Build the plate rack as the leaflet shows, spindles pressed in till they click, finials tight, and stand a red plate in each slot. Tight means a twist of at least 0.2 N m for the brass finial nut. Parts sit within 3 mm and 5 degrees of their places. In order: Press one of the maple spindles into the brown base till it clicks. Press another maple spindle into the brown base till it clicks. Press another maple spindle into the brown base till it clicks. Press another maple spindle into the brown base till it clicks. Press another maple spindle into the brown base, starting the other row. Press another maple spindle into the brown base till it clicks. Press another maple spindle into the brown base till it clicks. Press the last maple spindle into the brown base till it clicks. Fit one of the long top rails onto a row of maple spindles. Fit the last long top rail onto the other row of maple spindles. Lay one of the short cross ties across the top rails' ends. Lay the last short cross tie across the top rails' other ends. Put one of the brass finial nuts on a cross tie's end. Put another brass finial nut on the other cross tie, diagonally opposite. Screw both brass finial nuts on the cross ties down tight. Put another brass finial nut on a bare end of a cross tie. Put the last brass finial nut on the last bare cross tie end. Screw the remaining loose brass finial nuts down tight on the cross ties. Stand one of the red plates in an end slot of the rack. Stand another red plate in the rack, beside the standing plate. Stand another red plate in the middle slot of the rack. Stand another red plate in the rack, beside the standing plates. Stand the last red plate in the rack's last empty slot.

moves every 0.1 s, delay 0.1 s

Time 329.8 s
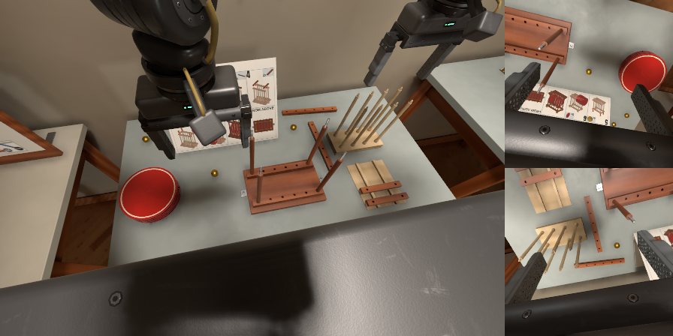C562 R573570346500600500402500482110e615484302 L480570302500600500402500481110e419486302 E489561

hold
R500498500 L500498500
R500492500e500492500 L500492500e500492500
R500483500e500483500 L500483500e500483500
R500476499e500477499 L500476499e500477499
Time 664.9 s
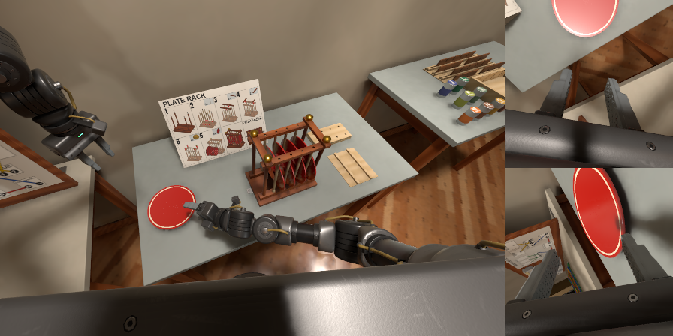C557 R445671324417544536540590483075e565633288 L396614336500600500462500408041e361521291 E496556

Re502507502 L500508500e501508501
Le501503501
hold
hold
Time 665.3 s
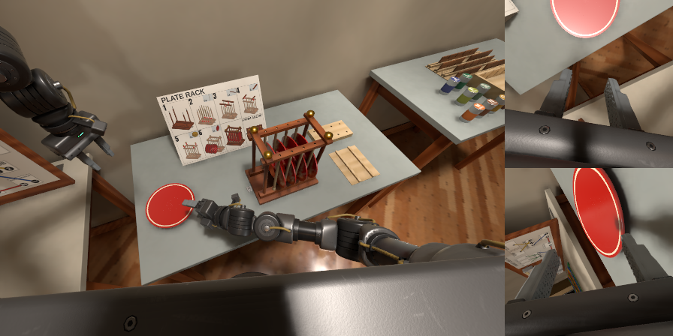C557 R445667324417544535540590483075e566633289 L395613336500600500462500408041e361521291 E496556

hold
R498504500501500503500
R497508501503500507500
R497513502505500512500
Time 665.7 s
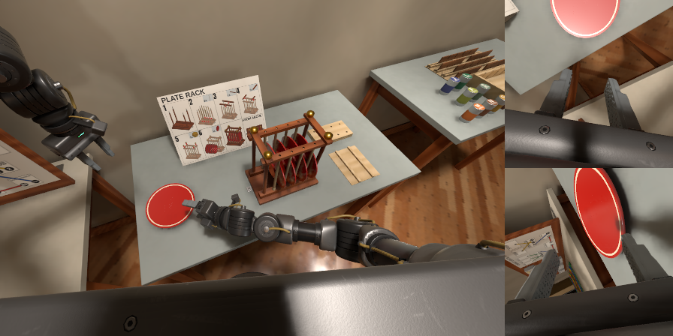C557 R444669324416541536538591484075e566633289 L395614336500600500462500408041e361521291 E496556

R496515502506501515500
R495516503506501514500
R493514503505500511500
R490511505503500507500
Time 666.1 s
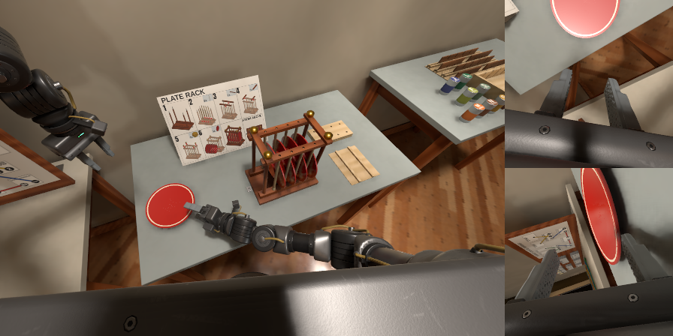C557 R442675326410522539520598491075e562636283 L395614336500600500462501408041e361521291 E496556

R485507506
R483503507
R484501507
R485501506
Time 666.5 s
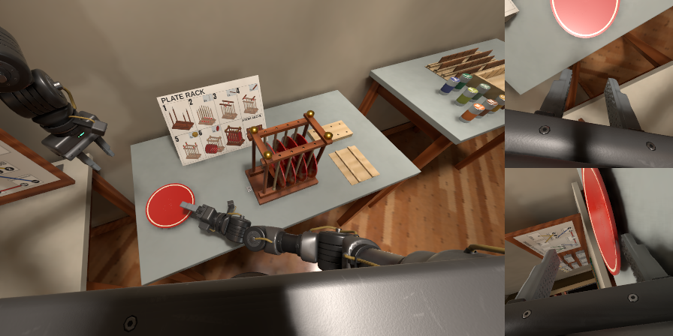C557 R436677328409517539516599493075e553636282 L395614337500600500462501408041e361521291 E496556

R486501506500500500460
R492501504500500500460
R497500502500500500460
R499499500500500500460
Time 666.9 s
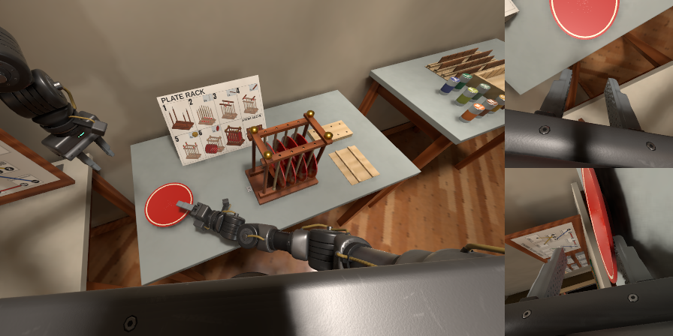C557 R432677330410517539516598493050e547634283 L395614336500600500462500408041e361521291 E496556

R500498500500500500460
R500499500500500500472 L501499499
hold
R500498500
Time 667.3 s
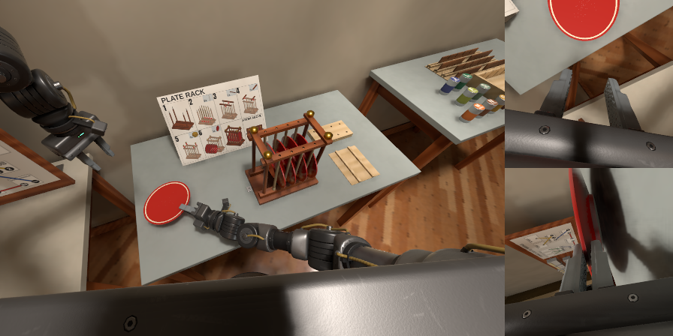C557 R432678330410518539517598492005e547634283 L395614336500600500462501408041e361521291 E496556

hold
hold
hold
hold
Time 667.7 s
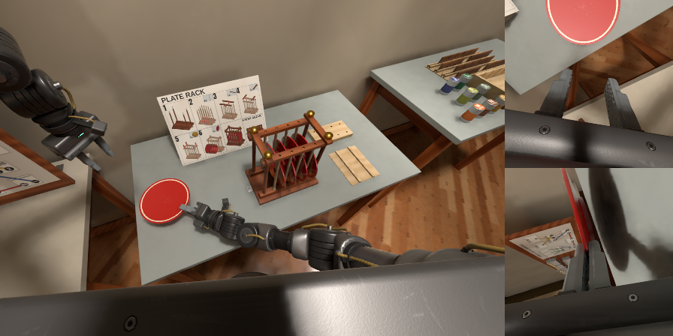C557 R432677330410519539517598492004e547634283 L395614336500600500462501408041e361521291 E496556

hold
R504489498
R510478495
R521468491498502504500
R530463487495504508500
